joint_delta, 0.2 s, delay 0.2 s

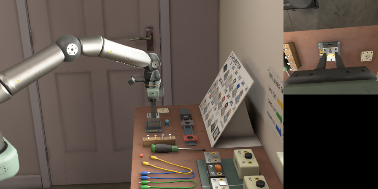R joints 1 63 -8 52 8 65 26, 737 -50 68, 0 0 -100, 56 83 0, 27. Torso joints 579. Base. Camera -308 -1557 845, 51 78 -35, 82 -56 -5

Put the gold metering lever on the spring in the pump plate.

R500501500500500499500515 B500500500
